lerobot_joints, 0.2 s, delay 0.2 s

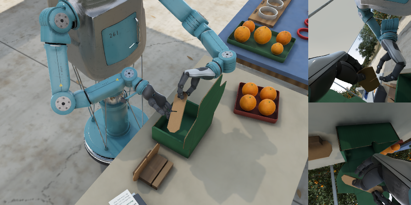R joints 31 30 -66 118 -39 -69 -50, 510 -130 964, 89 -43 18, 45 68 -58, 17, tips 15 29 125, 23 62 127, 6 61 125. L joints 67 9 -52 52 129 -72 -109, 536 -69 1037, 10 -77 -63, 49 59 -64, 0, tips 15 -39 124, 23 -53 125, 6 -52 125. Torso joints 327. Base. Camera 937 -667 1812, -44 49 -75, 74 68 1
{"right_j1.pos": 30.8, "right_j2.pos": 29.6, "right_j3.pos": -65.6, "right_j4.pos": 117.7, "right_j5.pos": -39.1, "right_j6.pos": -69.2, "right_j7.pos": -50.3, "right_grip.pos": 18, "right_thumb_x.pos": 14.6, "right_thumb_y.pos": 29.4, "right_thumb_z.pos": 124.6, "right_index_x.pos": 23.4, "right_index_y.pos": 62.0, "right_index_z.pos": 126.5, "right_middle_x.pos": 5.8, "right_middle_y.pos": 61.4, "right_middle_z.pos": 125.3, "left_j1.pos": 67.4, "left_j2.pos": 9.0, "left_j3.pos": -52.2, "left_j4.pos": 52.1, "left_j5.pos": 129.0, "left_j6.pos": -71.9, "left_j7.pos": -108.6, "left_grip.pos": 0, "left_thumb_x.pos": 15.2, "left_thumb_y.pos": -39.2, "left_thumb_z.pos": 124.1, "left_index_x.pos": 23.4, "left_index_y.pos": -52.7, "left_index_z.pos": 125.1, "left_middle_x.pos": 6.2, "left_middle_y.pos": -52.0, "left_middle_z.pos": 125.5, "t1.pos": 327.4, "forward.pos": 0.0, "left.pos": 0.0, "turn_left.pos": 0.0}

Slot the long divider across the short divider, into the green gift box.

{"right_j1.pos": 27.8, "right_j2.pos": 31.0, "right_j3.pos": -58.1, "right_j4.pos": 121.8, "right_j5.pos": -30.3, "right_j6.pos": -72.1, "right_j7.pos": -43.2, "right_grip.pos": 34, "right_thumb_x.pos": 15.6, "right_thumb_y.pos": 22.7, "right_thumb_z.pos": 124.7, "right_index_x.pos": 23.2, "right_index_y.pos": 70.5, "right_index_z.pos": 125.1, "right_middle_x.pos": 5.8, "right_middle_y.pos": 69.9, "right_middle_z.pos": 125.5, "left_j1.pos": 65.7, "left_j2.pos": 17.0, "left_j3.pos": -55.9, "left_j4.pos": 70.8, "left_j5.pos": 124.9, "left_j6.pos": -58.4, "left_j7.pos": -102.2, "left_grip.pos": 0, "left_thumb_x.pos": 17.1, "left_thumb_y.pos": -51.3, "left_thumb_z.pos": 120.0, "left_index_x.pos": 21.8, "left_index_y.pos": -46.0, "left_index_z.pos": 122.5, "left_middle_x.pos": 5.6, "left_middle_y.pos": -45.3, "left_middle_z.pos": 122.2, "t1.pos": 327.4, "forward.pos": 0.0, "left.pos": 0.0, "turn_left.pos": 0.0}
